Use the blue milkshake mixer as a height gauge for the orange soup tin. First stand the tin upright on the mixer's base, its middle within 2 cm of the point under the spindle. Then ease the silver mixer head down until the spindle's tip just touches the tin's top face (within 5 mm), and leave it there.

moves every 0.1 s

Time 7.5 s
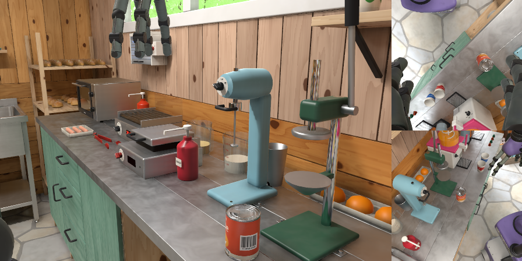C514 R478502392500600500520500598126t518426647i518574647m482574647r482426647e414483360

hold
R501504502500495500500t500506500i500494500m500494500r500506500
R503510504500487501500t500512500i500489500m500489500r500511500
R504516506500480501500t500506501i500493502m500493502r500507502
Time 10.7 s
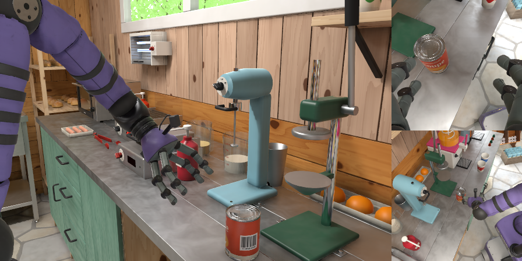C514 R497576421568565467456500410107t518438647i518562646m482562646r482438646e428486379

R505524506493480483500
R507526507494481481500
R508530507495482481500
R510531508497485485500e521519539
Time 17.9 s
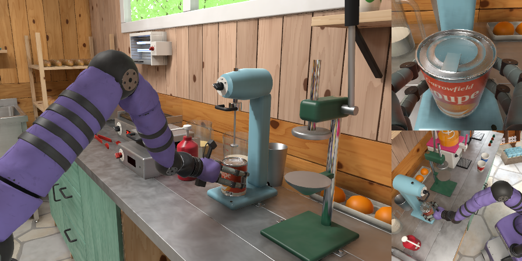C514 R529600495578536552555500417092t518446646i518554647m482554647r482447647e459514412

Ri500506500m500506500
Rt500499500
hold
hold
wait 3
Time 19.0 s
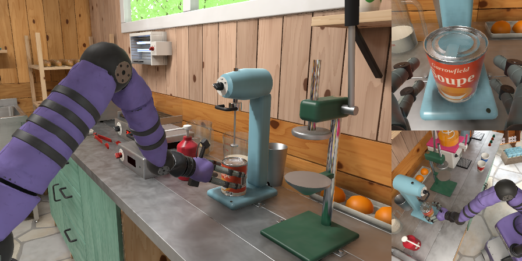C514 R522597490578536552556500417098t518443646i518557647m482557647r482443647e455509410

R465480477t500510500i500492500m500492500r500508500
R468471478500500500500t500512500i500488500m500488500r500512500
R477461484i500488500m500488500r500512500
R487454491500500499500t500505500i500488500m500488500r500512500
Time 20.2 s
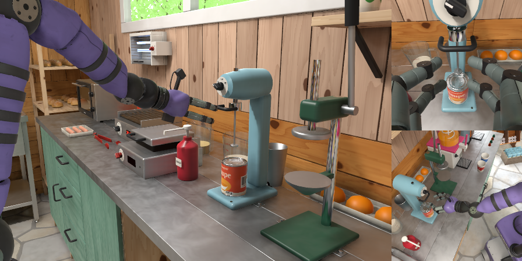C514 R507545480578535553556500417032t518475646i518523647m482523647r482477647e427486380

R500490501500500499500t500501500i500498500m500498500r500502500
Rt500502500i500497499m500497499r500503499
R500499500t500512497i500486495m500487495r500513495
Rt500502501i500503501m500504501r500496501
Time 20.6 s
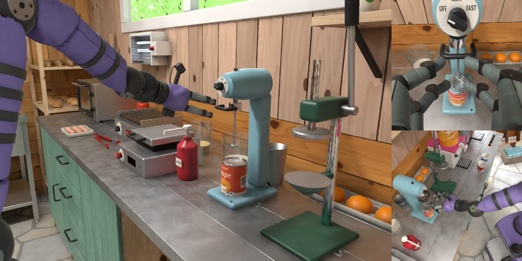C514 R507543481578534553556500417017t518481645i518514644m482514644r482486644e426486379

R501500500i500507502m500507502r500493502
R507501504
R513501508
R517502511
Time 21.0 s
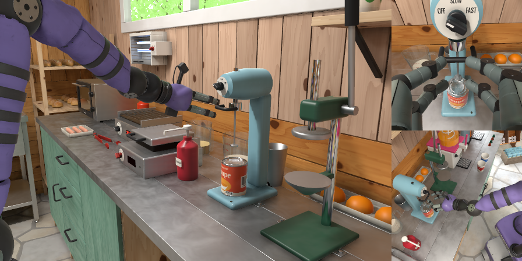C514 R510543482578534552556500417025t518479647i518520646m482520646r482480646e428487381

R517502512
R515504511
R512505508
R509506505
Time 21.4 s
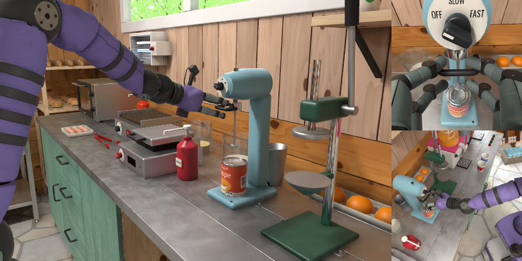C514 R517545487578534552556500417025t518479647i518521646m482521646r482479646e433489387

R505508503
R502511502
R500514501t500499500
R500514500
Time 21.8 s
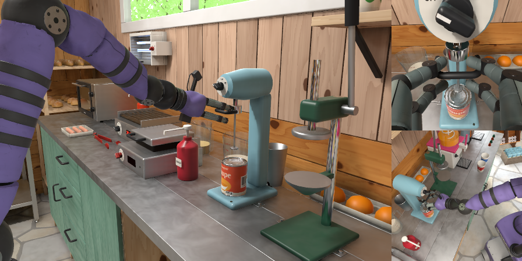C514 R519549488578534553556500417024t519480647i518521646m482521646r482479646e435490389

R500514500
R499514500t499498500
R499514500
R499512501
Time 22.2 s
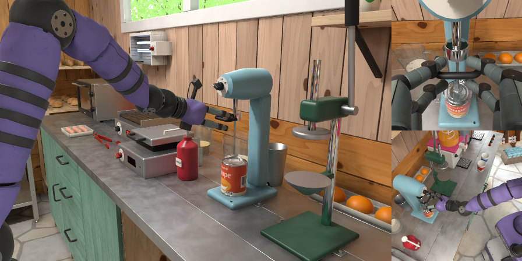C514 R519554488578534553556500417025t518479646i518521646m482521646r482479646e437491391

R499510501
R499508500
R499506500t500498501
R499505500
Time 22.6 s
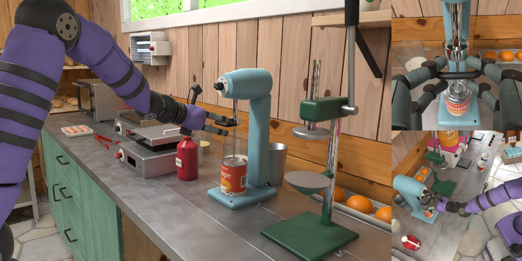C514 R519558488578534553556500417025t518480646i518521646m482521646r482479646e438492392

R500504500
R500503500t500497501
hold
Rt499497501
hold
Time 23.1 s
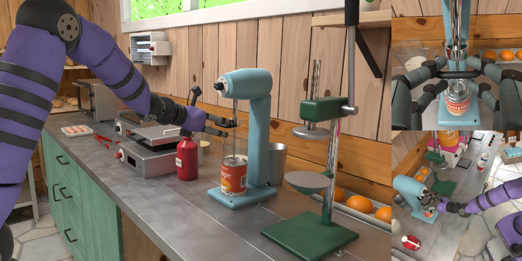C514 R519558488578534553556500417025t519479646i518520646m482521646r482479646e439492392

R499501500
R495497497i500501501
R488492493t499494500i500504500m500503500r500497500
R477487486t499488500i500510500m500509500r500491500
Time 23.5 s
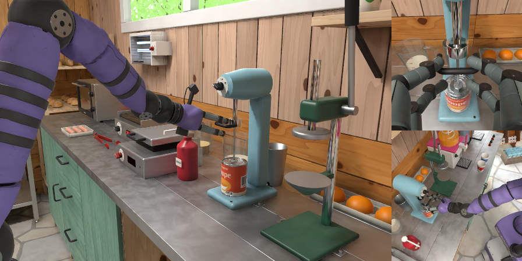C514 R515556485578534553556500417032t518475647i518523647m482522646r482478646e437491390

R469484479t500487500i500514500m500514500r500486500
R465483477t501486500i500516500m500517500r500483500
R467485478t501486500i500517500m500518500r500482500
R474489482t500485500i500518500m500518500r500482500
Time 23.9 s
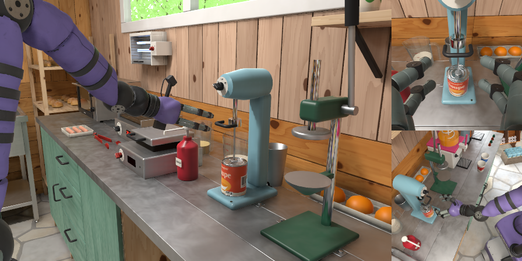C514 R500550476578534553556500417070t519456647i518542647m482542647r482458647e425485379

R483492487t500484500i500518500m500518500r500482500
R492496494t500483500i500518500m500518500r500482500
Rt500483500i500518500m500518500r500482500
Rt500486500i500517500m500517500r500483500
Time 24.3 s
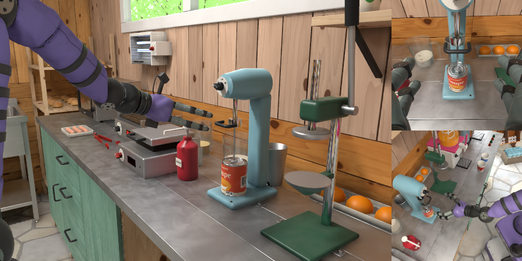C514 R497548473578534553556500417116t518434647i518566647m482566647r482434647e422484374

Rt500491500i500511499
Rt500493499
Rt500497500m500501500r500499500
Rt500499500
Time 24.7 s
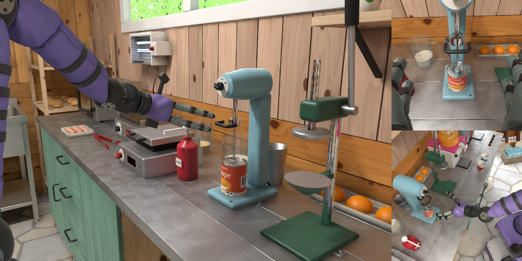C514 R497548473578534553556500417126t518425647i518574646m482574647r482426647e422484374

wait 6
R499499500
hold
hold
hold
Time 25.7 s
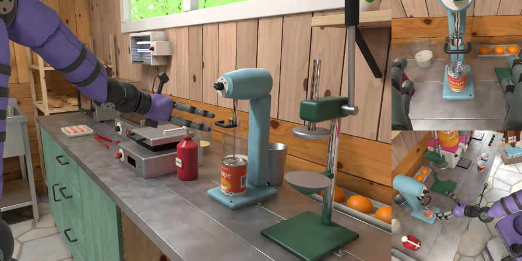C514 R497548474578534553556500417126t518426647i518574646m482574647r482426647e421484374

hold
hold
hold
hold
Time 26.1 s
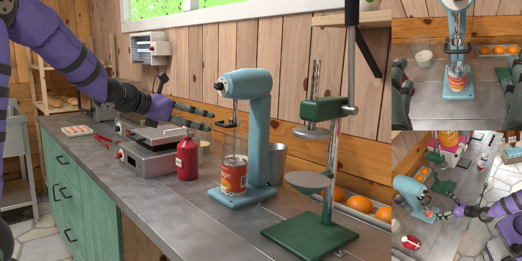C514 R497548474578534553556500417126t518426647i518574646m482574647r482426647e421484374

done
